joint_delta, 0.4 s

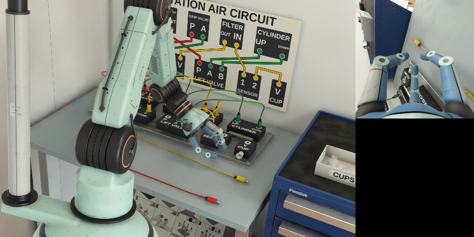R joints 2 26 124 -66 59 -15, 330 -210 81, -17 -78 -60, 28 54 -79, 28, tips 0 -22 146, 19 11 146, -19 11 147. Torso joints 261. Base. Camera -994 -445 934, 84 24 -49, 30 -95 6

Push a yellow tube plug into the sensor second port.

R567568497418472471501t500500500i500500500m500500500 B500500500
